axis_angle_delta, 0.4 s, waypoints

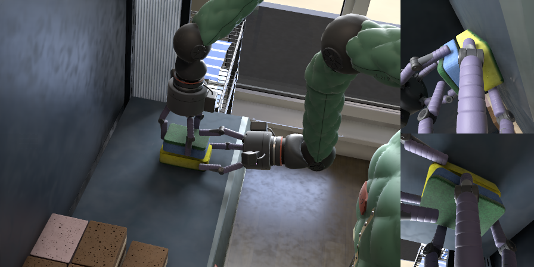R 581 -101 53, 1 0 -100, 53 85 1, 71. L 529 -101 40, 98 0 -19, -19 0 -98, 72. Camera 417 974 927, 9 -78 -62, -98 -19 9

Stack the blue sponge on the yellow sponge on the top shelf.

right position: 0.0 0.0 -0.4; rotation: -0.16 0.95 -0.28 0.1; gripper: 7.0
left position: 0.0 0.0 0.0; rotation: -0.49 0.80 -0.34 0.2; gripper: 7.2
